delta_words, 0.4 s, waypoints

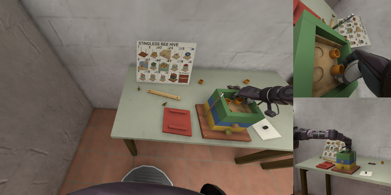R 476 472 338, 24 95 21, -65 0 76, 14, tips 12 21 104, 13 59 106, 5 37 54, -9 36 48, -18 35 44. Base. Camera 647, 0 80 60, 100 0 0

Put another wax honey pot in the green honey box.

R down 2 near 1 tipaway 0 close 14t500507498i501492498m500500500r500500500l500499500
